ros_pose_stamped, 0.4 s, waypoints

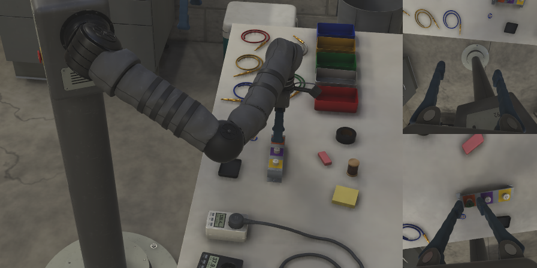R 520 -261 61, -2 -4 -100, -43 -90 4, 35. L 340 -17 346, 0 0 -100, -51 -86 0, 124. Camera -94 -1564 1250, 22 74 -64, 95 -30 -1
right_pose: {position: {x: 0.5205, y: -0.2606, z: 0.0615}, orientation: {x: 0.976, y: -0.219, z: -0.003, w: 0.021}}
right_gripper: {position: 0.0355}
left_pose: {position: {x: 0.3399, y: -0.0172, z: 0.3458}, orientation: {x: 0.964, y: -0.264, z: 0.000, w: 0.001}}
left_gripper: {position: 0.1240}

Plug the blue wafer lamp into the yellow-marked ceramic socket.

right_pose: {position: {x: 0.5204, y: -0.2605, z: 0.0958}, orientation: {x: 0.975, y: -0.219, z: -0.004, w: 0.021}}
left_pose: {position: {x: 0.3399, y: -0.0172, z: 0.3459}, orientation: {x: 0.964, y: -0.264, z: 0.000, w: 0.001}}
